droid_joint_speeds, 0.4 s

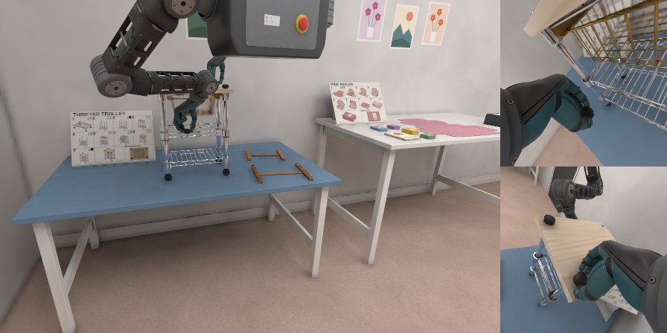R joints 86 31 -93 62 126 -78 -86, 596 -139 445, 1 0 -100, -36 93 0, 38, tips 15 20 124, 24 73 125, 6 73 126, -10 40 66. L joints 42 33 -84 117 14 -110 123, 386 115 265, 1 -1 -100, -70 -71 0, 22, tips 15 -27 124, 24 -63 126, 7 -65 125, -10 -43 55. Torso joints 448. Base. Camera -744 534 529, 78 -52 -34, -54 -84 2

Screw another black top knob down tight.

[0.02, -0.76, -0.13, -1.08, -0.19, -1.09, -1.62, 0.61, 0.000, 0.000, 0.000, 0.000, 0.000, 0.000, 0.000, 0.000, 0.000, 0.000, 0.000, 0.000, 0.91, 0.20, -0.37, 0.18, 1.07, -0.13, 0.80, 0.92, 0.000, 0.000, 0.000, 0.000, 0.000, 0.000, 0.000, 0.000, 0.000, 0.000, 0.000, 0.000, -0.001, 0.000, 0.000, 0.000]
